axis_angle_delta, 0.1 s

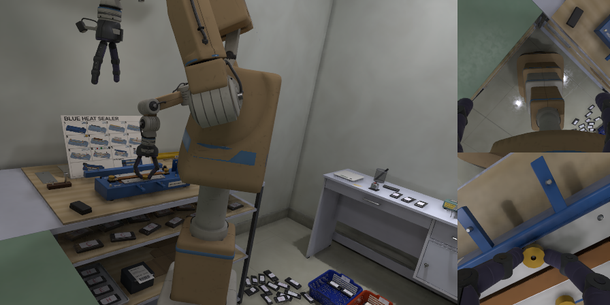R 321 -372 91, 0 0 -100, 97 23 0, 17, tips 0 -18 145, 0 16 146. L 340 58 524, 0 0 -100, 0 -100 0, 126, tips 0 75 146, 0 -74 147. Base. Camera -15 945 600, -1 -97 -25, -99 -3 15

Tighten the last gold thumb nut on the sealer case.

right position: 0.0 0.0 0.0; rotation: 0.01 0.01 -1.00 3.7; gripper: 0.2; thumb: 0.0 2.4 -1.2; index: 0.0 -3.6 -2.1
left position: 0.0 0.0 0.0
